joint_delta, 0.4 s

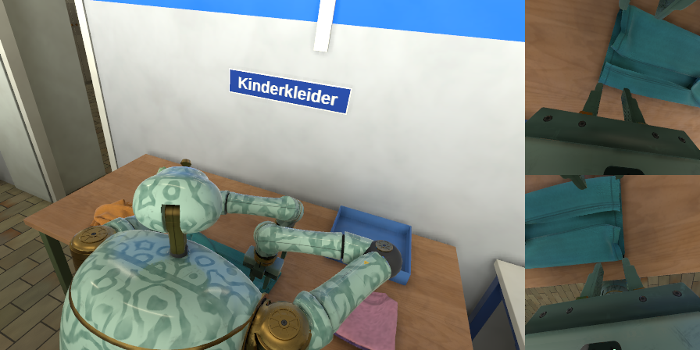R joints 110 35 -98 135 114 -92 127, 365 -84 894, 6 12 -99, 2 -99 -11, 35. L joints 99 -10 -86 66 129 -123 -61, 487 -94 894, -5 10 -99, 0 99 10, 34. Torso joints 231. Base. Camera -237 -310 1665, 80 32 -51, 40 -91 6

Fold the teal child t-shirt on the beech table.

R437519480498414532506508 L460474483467447508460506 B500500500
